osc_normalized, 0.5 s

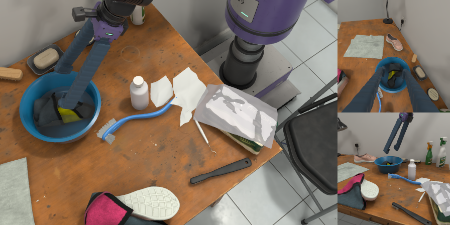R 844 1 198, 47 -21 -86, -40 -91 0, 88. Camera 950 594 1153, -28 -33 -90, -81 59 3

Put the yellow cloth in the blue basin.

[-0.028, 0.010, 0.052, 0.007, 0.003, 0.004, 0.04]
